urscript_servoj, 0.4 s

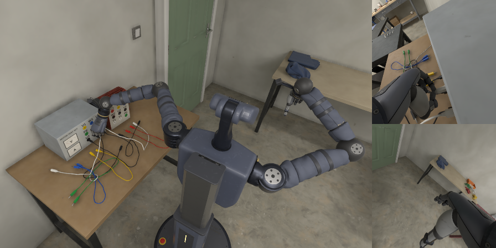R joints 118 47 -78 106 -94 96 -122, 505 -191 396, 0 0 -100, 100 0 0, 96, tips 15 -12 123, 21 106 124, 4 106 125, -13 107 122, -28 104 102. L joints 96 42 100 91 -113 -56 65, 42 734 87, 18 19 -97, 97 10 20, 0, tips 14 -37 105, 19 -49 108, 7 -45 63, -10 -43 56, -22 -42 51. Torso joints 662. Base. Camera -583 -149 1107, 66 32 -68, 49 -87 7
servoj([2.0609, 0.8219, -1.3691, 1.8573, -1.6470, 1.6840, -2.1210]) # right
rq_move(0) # right
set_thumb([0.015, -0.012, 0.123]) # right
set_index([0.021, 0.106, 0.124]) # right
set_middle([0.004, 0.106, 0.125]) # right
set_ring([-0.013, 0.107, 0.122]) # right
set_little([-0.028, 0.104, 0.102]) # right
servoj([1.6711, 0.7365, 1.7372, 1.5914, -1.9724, -0.9771, 1.1413]) # left
rq_move(255) # left
set_thumb([0.014, -0.037, 0.105]) # left
set_index([0.019, -0.049, 0.108]) # left
set_middle([0.007, -0.045, 0.063]) # left
set_ring([-0.010, -0.043, 0.056]) # left
set_little([-0.022, -0.042, 0.051]) # left
set_torso([0.662])
set_base([0.000, 0.000, 0.0000])

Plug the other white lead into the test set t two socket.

servoj([2.0626, 0.8077, -1.3716, 1.8522, -1.6491, 1.6870, -2.1145]) # right
servoj([1.6539, 0.7594, 1.7448, 1.5311, -1.9817, -0.9887, 1.1723]) # left
set_thumb([0.021, -0.061, 0.088]) # left
set_index([0.025, -0.026, 0.086]) # left
set_middle([0.007, -0.045, 0.064]) # left
set_ring([-0.011, -0.043, 0.057]) # left
set_little([-0.021, -0.041, 0.051]) # left
set_base([0.000, 0.000, -0.0005])
